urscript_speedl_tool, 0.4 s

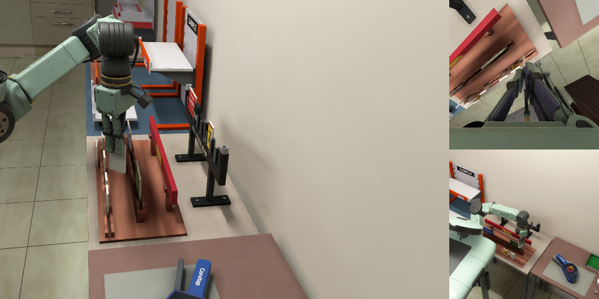R -202 492 946, 0 100 0, -36 -1 -93, 4. Base. Camera 1530, 4 45 89, 100 -9 0

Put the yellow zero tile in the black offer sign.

speedl(in_tool([0.090, -0.079, -0.045, -0.01, 0.00, -1.47]), a=5)
rq_move(255)
set_base([0.000, 0.000, 0.000])
